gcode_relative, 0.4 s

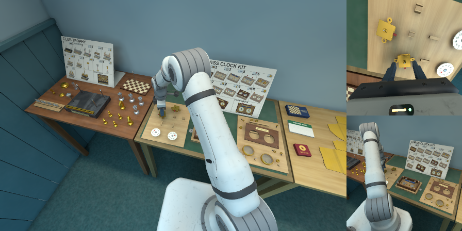R 559 360 51, 0 0 -100, -95 -30 0, 45. Base. Camera -3 166 764, 60 13 -79, 21 -98 0

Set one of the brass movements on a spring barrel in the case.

G91 G1 X0.2 Y-0.2 Z-6.6 A0.0 B0.0 C0.0 S47.5
